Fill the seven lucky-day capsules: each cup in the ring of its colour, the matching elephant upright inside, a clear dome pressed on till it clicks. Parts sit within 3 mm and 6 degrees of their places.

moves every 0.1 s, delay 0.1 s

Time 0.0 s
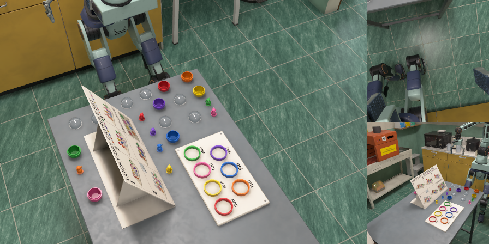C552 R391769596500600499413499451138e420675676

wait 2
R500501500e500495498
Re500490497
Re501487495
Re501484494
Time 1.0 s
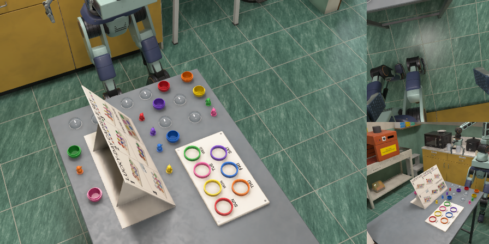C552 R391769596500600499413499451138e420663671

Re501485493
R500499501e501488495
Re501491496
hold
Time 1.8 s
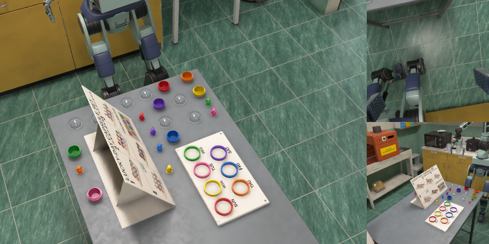C552 R391769596500600499413499451138e421658668

hold
B501498500
B502494500
B503491499
B503488499
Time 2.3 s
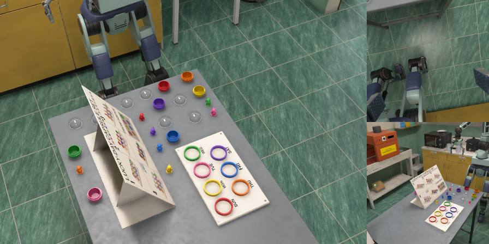C552 R389769594500600499413499451138e419658666

B504485498
B506481498
B507478498
B508476498
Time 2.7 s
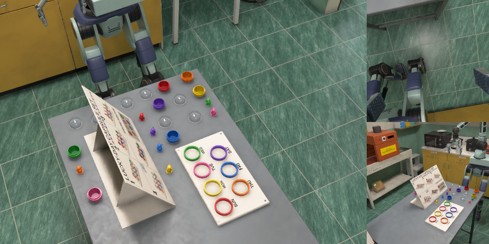C552 R382769587500600499412499452138e413658661

B508474498
B509471497
B510468497
B510466497
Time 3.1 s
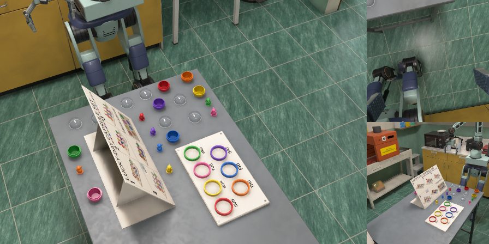C552 R373769579500600499412499453138e404658651

B510466497
B511464497
B512463497
B512462497
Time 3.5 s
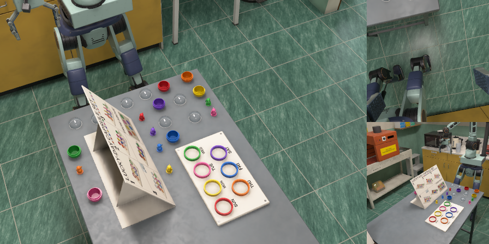C552 R361769568500600499412499453138e392658639

B511462496
B511462496
B512462497
B512462497
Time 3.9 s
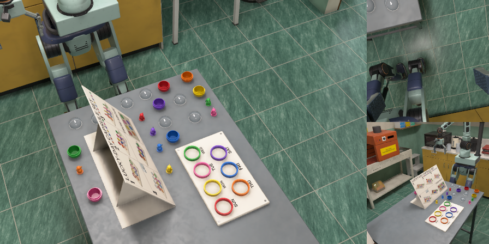C552 R346769554500600499411499454138e380658626

B512463497
B511464496
B511465497
B510467497
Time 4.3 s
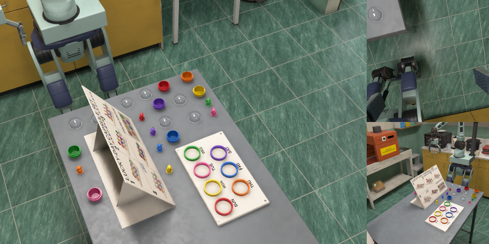C552 R333769542500600499411499455138e367658615

B509469497
B509470497
B509472498
B508476498
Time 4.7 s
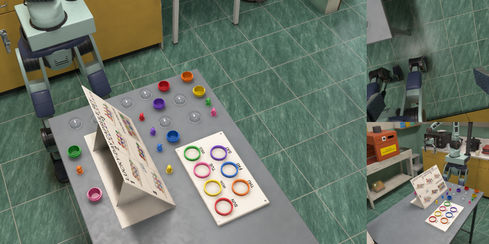C552 R323769533500600499410499456138e357658605

B507478498
B506481498
B505484498
B504487499
